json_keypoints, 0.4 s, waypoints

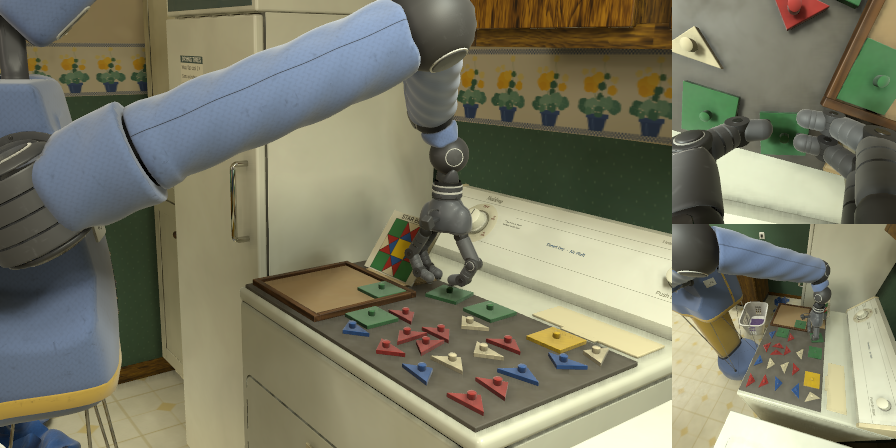R 816 31 50, 1 0 -100, -50 87 0, 24, tips 0 -24 159, 15 23 160, -15 22 160. Base. Camera 153 -1168 523, 33 91 -25, 94 -33 1
{"arm": {"points": [815.1, 30.8, 169.9, 826.6, 12.1, 49.9, 804.7, 50.4, 50.0], "thumb": [0.0, -24.1, 158.5], "index": [15.2, 22.9, 160.3], "middle": [-15.2, 22.1, 159.7]}, "base": [0.0, 0.0, 0.000]}

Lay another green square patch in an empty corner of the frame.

{"arm": {"points": [836.6, 43.8, 167.6, 854.6, 30.7, 47.6, 819.4, 58.3, 47.7], "thumb": [0.0, -24.0, 158.5], "index": [15.2, 23.6, 160.1], "middle": [-15.2, 21.4, 159.7]}}
